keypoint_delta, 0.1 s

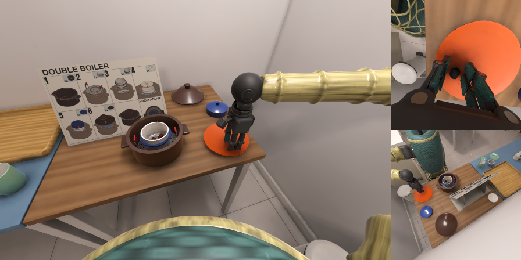R 147 430 377, 0 100 0, -15 0 99, 35. Head -1 44. Camera 464, 0 69 72, 100 0 0

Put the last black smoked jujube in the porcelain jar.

R501508500499501500499500500
